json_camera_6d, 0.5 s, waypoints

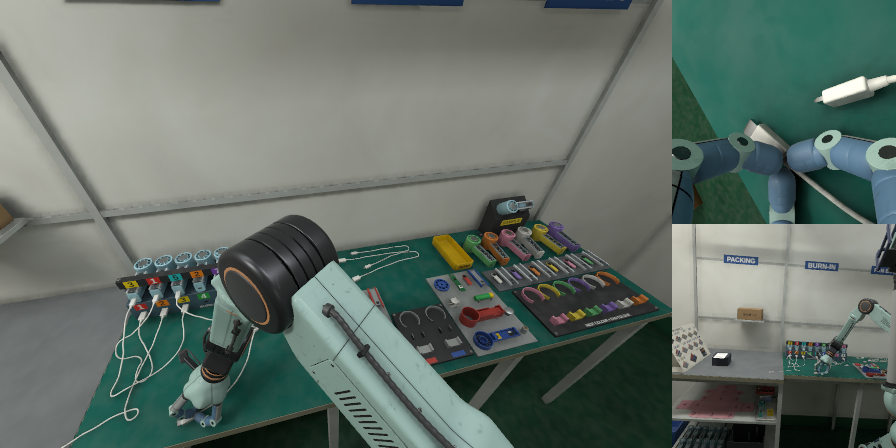R -333 449 615, -45 84 29, 73 16 67, 7, tips 0 -10 132, 10 5 133, -11 5 132. Base. Camera 731, 0 -81 -59
{"arm": {"position": [-0.333, 0.449, 0.615], "rotation": [-0.516, -0.514, 0.686, 0.728, 0.159, 0.667], "gripper": 0.007, "thumb": [0.000, -0.010, 0.132], "index": [0.010, 0.005, 0.133], "middle": [-0.011, 0.005, 0.132]}, "base": [0.000, 0.000, 0.000]}

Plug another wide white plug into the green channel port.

{"arm": {"position": [-0.331, 0.445, 0.615], "rotation": [-0.515, -0.515, 0.685, 0.727, 0.161, 0.667], "gripper": 0.000, "thumb": [0.000, -0.007, 0.130], "index": [0.004, 0.002, 0.128], "middle": [-0.004, 0.002, 0.128]}, "base": [0.000, 0.000, 0.000]}
